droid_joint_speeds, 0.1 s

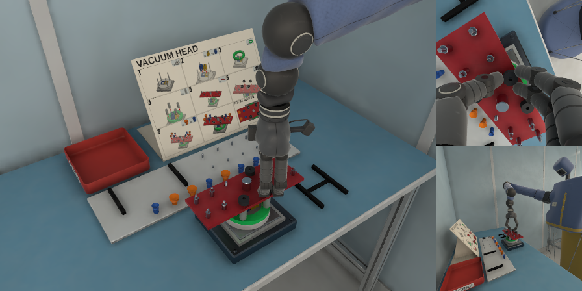R joints 116 33 -116 124 -68 14 23, 609 -124 144, -5 1 -100, -90 43 5, 15, tips 0 -20 175, 15 18 177, -15 17 176. Torso joints 662. Base. Camera 101 261 755, 70 -35 -63, -45 -89 0

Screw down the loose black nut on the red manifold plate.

[0.11, -0.10, -0.15, -0.02, 0.08, 0.08, -1.76, 0.92, 0.000, 0.000, 0.000, 0.000, 0.000, 0.000, 0.000, 0.000, 0.000, -0.004, 0.000, 0.000, 0.00]
